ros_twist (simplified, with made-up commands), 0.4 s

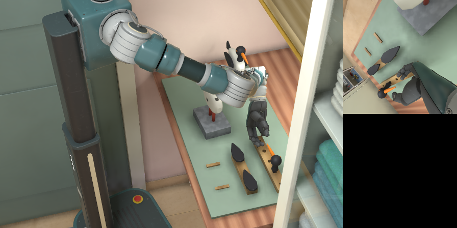R 457 -328 894, -15 -97 -20, -22 23 -95, 42, tips 15 18 125, 24 75 125, 7 75 126, -10 41 66, -21 40 59. Base. Camera -392 -1345 2290, 31 64 -70, 88 -47 -3

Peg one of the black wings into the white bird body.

twist: {linear: {x: -0.005, y: 0.003, z: 0.003}, angular: {x: 0.05, y: -0.06, z: -0.04}}
gripper: {position: 0.045}
thumb: {thumb_x: 0.000, thumb_y: -0.005, thumb_z: 0.000}
index: {index_x: 0.000, index_y: 0.008, index_z: -0.002}
middle: {middle_x: 0.000, middle_y: 0.006, middle_z: 0.000}
ring: {ring_x: 0.000, ring_y: 0.000, ring_z: 0.000}
little: {little_x: 0.000, little_y: 0.000, little_z: 0.000}
cmd_vel: {linear: {x: 0.000, y: 0.000}, angular: {z: 0.000}}
